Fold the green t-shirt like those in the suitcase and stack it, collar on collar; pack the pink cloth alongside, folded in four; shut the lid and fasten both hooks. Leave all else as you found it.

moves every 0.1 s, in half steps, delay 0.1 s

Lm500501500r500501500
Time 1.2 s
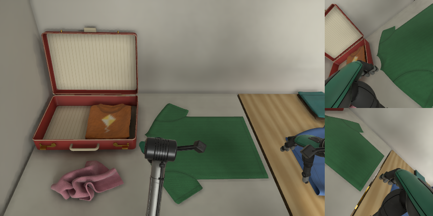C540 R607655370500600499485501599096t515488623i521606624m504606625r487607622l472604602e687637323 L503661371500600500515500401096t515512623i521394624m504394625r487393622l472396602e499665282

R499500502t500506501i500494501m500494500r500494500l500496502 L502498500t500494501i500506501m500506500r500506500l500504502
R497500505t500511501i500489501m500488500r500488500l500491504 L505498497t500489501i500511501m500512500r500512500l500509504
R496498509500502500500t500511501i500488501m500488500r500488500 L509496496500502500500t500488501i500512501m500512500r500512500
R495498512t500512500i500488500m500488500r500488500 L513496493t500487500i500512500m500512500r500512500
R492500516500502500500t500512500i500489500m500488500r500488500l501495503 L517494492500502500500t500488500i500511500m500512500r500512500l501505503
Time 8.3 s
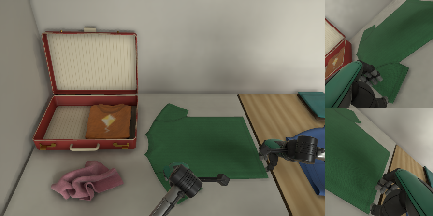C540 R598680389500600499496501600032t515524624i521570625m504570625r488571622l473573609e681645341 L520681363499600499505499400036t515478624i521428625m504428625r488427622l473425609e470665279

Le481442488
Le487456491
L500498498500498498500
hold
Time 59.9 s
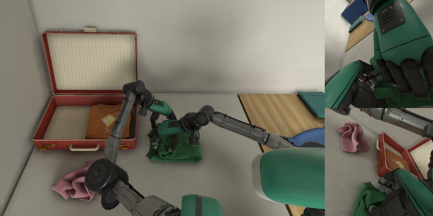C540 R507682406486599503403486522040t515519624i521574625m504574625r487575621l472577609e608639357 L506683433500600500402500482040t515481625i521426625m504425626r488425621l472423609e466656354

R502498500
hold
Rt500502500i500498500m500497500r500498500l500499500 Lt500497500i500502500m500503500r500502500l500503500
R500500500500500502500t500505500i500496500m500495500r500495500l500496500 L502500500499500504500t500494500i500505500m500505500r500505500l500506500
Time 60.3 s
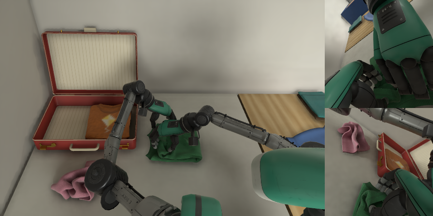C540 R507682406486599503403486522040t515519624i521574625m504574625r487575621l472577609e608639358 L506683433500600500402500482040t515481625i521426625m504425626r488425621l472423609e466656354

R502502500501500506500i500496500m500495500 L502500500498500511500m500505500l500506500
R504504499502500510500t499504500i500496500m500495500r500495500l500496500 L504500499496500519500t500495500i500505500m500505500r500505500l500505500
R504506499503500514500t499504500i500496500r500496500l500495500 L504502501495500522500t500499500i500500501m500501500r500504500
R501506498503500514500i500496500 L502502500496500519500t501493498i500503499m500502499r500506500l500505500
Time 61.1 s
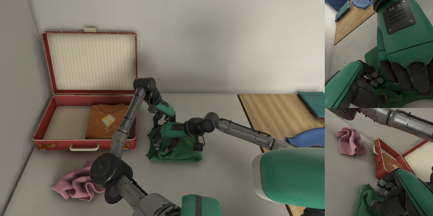C540 R506684406473596506406472521013t516535622i521562624m504564625r487564621l472566610e614644359 L505684433480598496404480483023t515471624i521433625m504433625r488434621l472433609e469654357

R468502497502500508500t499498501i500499500r500496500l500496500 L468502497499500504500i500499501
R469500499502500508500t499492504i500501501m500500501 L468500497499500504500m500499501
R470500497501500506500t499491504m500500501r500497500l500497500 L471498499
R472500496501500506500t499493503i500502502r500497500 L473500498499500502500
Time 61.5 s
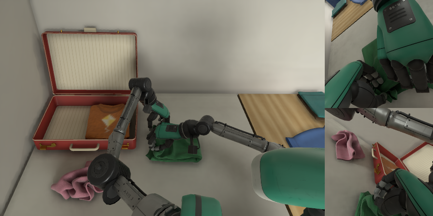C540 R499684406467594507408466521000t516543620i521558623m504559624r487559622l472561609e610646357 L499684432476597496404476483022t515471624i521434626m504434625r488434621l472432609e467653356

R470498497t499487503i500508502m500507501r500508500l500507500 L473500498
R475498498501500504500l500507500 L475498498500500502500
R485498497t500492501l501507500 L485498499
Rl501504500 L496498499
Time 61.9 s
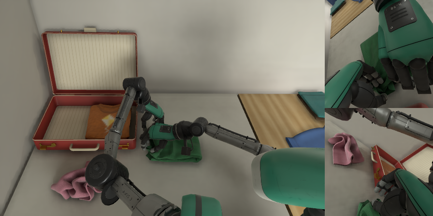C540 R493684406464593508409463521019t515530624i521565625m504564625r487564622l472565610e605648356 L493684432475597495405475483023t515472624i521434626m504434626r488433621l472432609e466653355

Rr500501500
hold
hold
hold
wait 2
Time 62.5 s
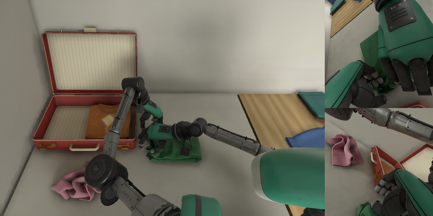C540 R493684405464593508409463521023t515528624i521566626m504566625r487567622l473568610e604648356 L492684432475597496405474483023t515472624i521434626m504434626r488433621l472432609e466653355

R496498499 L498500500
R493498498 L494500499
R491498498 L491498498
R489496498 L489496498
R489494497 L487494499
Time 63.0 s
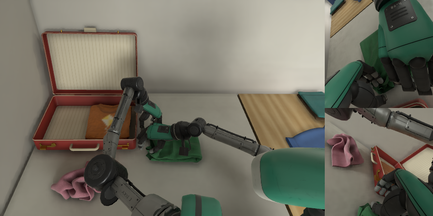C540 R492684405464593508409463521023t515528624i521566626m504566625r487567622l473568610e603648355 L491684432475597496405474483023t515472624i521434626m504434626r488433621l472432609e466652355

R491490498 L489490498
R497480497e500482502 L491480498
R501466494e508468506 L493470498501500498500
R508454490500500498500e514460509 L495458495501500494500
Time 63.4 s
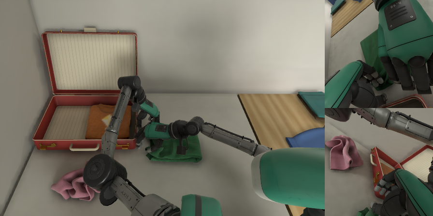C540 R490682405464593508409463521023t515528624i521566626m504566625r487567622l473568610e601646355 L489682432475597495405474483023t515472624i521434626m504434626r488433621l472432609e465651355

R511450487499500494500 L496454493501500494500
R515456486499502494500 L499460494501500494500
R520468487499502494500 L501472494501500496500
R532474488498506492500 L503480495
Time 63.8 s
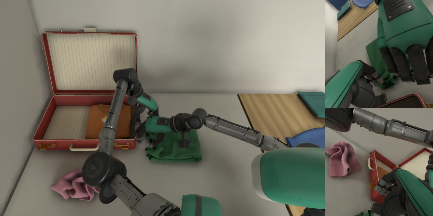C540 R492672402466594508409466521024t515528624i521567626m504566625r487567622l473568610e605638357 L488673431479598496404479482023t515472624i521434626m504434626r488433621l472432609e465649355

R542478488498510492500 L505482495500500498500
R554480485496516493500 L506482492
R562480485496518491500 L508484492501500498500
R569482486495520489500 L509486494
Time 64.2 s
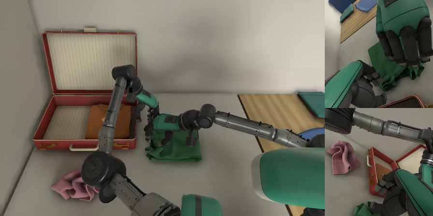C540 R501667400472596509409471529024t515528624i521567626m504566625r487567622l473569610e615630358 L489670430481598496404481482023t515472624i521434626m504434626r488433621l472432609e465648355

R573484487495522489500 L509490494
R573486489496524491500 L509492494500500498500
R574488490496524491500 L509494494
R572490491496524491500 L511496493
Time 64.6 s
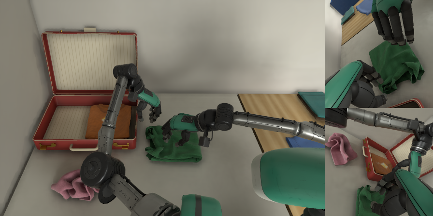C540 R517664397480598510413478544024t515528624i521567626m504566625r487567622l473569610e628620358 L491667428482598497403482482023t515472624i521434626m504434626r488433621l472432609e464648354

R570492491494522491500e548468484 L511498493500500498500
R568494494494522493500e547466481 L510498491
R567494496494524493500 L510500491500502498500
R569492496494526493500 L511498493
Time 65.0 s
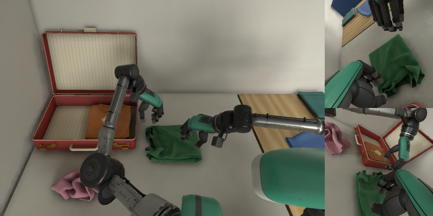C540 R532663396487599509421484559024t515528624i521567626m504566625r487567622l473569610e639613354 L493667427483599497403483482023t515472624i521434626m504434626r488433621l472432609e464649354

R570494493492526494500 L513500493500502498500
R573494497492526494500 L515498492501502498500
R573494497494526493500e543482475 L515500492
R573494497494526493500e537480475 L514500490500504500500
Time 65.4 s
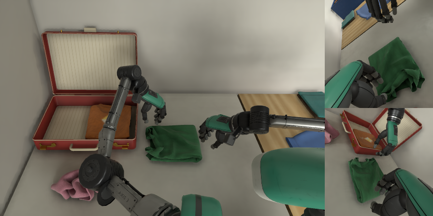C540 R547661395493600506433490574024t515528624i521567626m504566625r487567622l473569610e649609350 L496667426485599497403484484023t515472624i521434626m504434626r488433621l472432609e463649353

R569496498493528496500e537484475 L512498491500504498500
R564496499493526496500e529484476 L513496493
R558500500495522495500 L513502493500502498500
R549496500497518497500 L511500495
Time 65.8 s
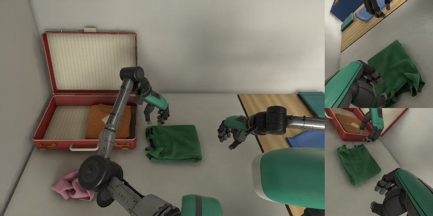C540 R562661394497600503449496586024t515528624i521567626m504566625r487567622l473569610e657606344 L499667424485599498402485486023t515472624i521434626m504434626r488433621l472432609e463650352

R541498500495516497500 L507500496500502500500
R531498501495514497500 L505498497
R523498501498510499500 L505498497500502500500
R512500499
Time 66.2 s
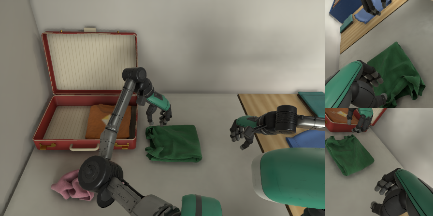C540 R572661395499600500460500592024t515528624i521567626m504566625r487567622l473569610e662605341 L501667423486599498402486487023t515472624i521434626m504434626r488433621l472432609e463650352

R504500499
L500500500
hold
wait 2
L505502495
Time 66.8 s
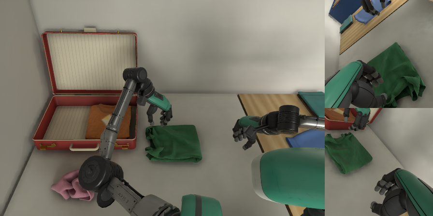C540 R573661395500600500462500592024t515528624i521567626m504566625r487567622l473569610e663605341 L501667423486599498402486488023t515472624i521434626m504434626r488433621l472432609e463650353

L510506491500502502500
L513512487501502504500
L517514484499502506500
L520516481499502506500
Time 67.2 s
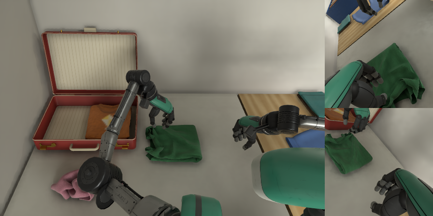C540 R573661395500600500462500592024t515528624i521567626m504566625r487567622l473569610e663605341 L503669421484599499402484489023t515472624i521434626m504434626r488433621l472432609e462651352

L524520480499502506500
L524524480498504507500
L522526478498504507500
L516528482499504506500
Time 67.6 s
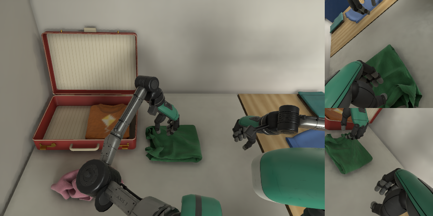C540 R573661395500600500462500592024t515528624i521567626m504566625r487567622l473569610e663605341 L508673417479598498403479491023t515472624i521434626m504434626r488433621l472432609e462652350

L511530485499504506500
L505536486499504506500
L502540489499504504500e491502488
L498536492501504504500
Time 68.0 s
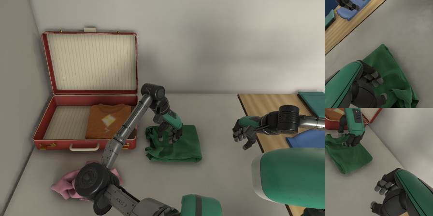C540 R573661395500600500462500592024t515528624i521567626m504566625r487567622l473569610e663605341 L510681414474597498404474494023t515472624i521434626m504434626r488433621l472432609e461654349

L497530495500504502500
L495520495
L491510498
L479502499
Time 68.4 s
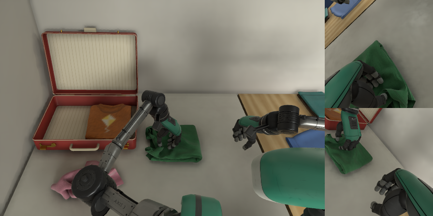C540 R573661395500600500462500592024t515528624i521567626m504566625r487567622l473569610e663605341 L509686413473596499404473496023t515472624i521434626m504434626r488433621l472432609e459654346

L471500499
L465500498
L463502499
L465500498
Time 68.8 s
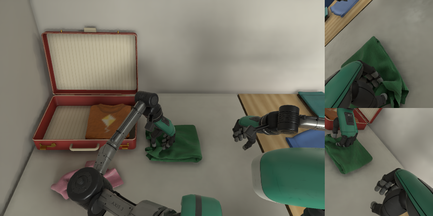C540 R573661395500600500462500592024t515528624i521567626m504566625r487567622l473569610e663605341 L502687412473596499404473496023t515472624i521434626m504434626r488433621l472432609e457653344

L467498498
L467498498
L465500498
L468498497
